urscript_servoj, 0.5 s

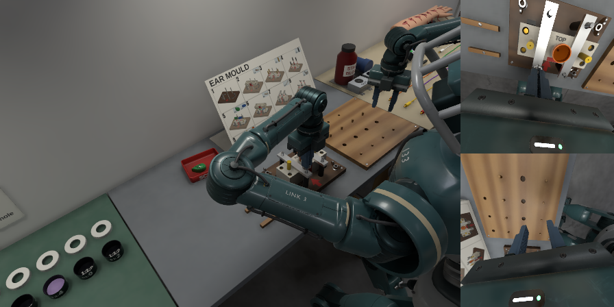R joints 145 55 -124 124 -58 86 132, 338 -224 136, 0 0 -100, -96 -30 0, 38. L joints 113 38 -94 121 111 -89 81, 347 108 100, -1 -2 -100, -1 -100 2, 3. Torso joints 304. Base. Camera -76 621 751, 63 -39 -67, -60 -79 -10
servoj([2.5292, 0.9554, -2.1582, 2.1673, -1.0163, 1.5046, 2.3015]) # right
rq_move(167) # right
servoj([1.9697, 0.6670, -1.6395, 2.1033, 1.9399, -1.5535, 1.4177]) # left
rq_move(249) # left
set_torso([0.304])
set_base([0.000, 0.000, 0.0000])

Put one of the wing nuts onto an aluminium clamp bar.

servoj([2.5274, 0.9550, -2.1588, 2.1652, -1.0169, 1.5044, 2.2998]) # right
servoj([1.9606, 0.6700, -1.6465, 2.1175, 1.9248, -1.5464, 1.4253]) # left
rq_move(255) # left
set_base([0.000, 0.000, 0.0004])
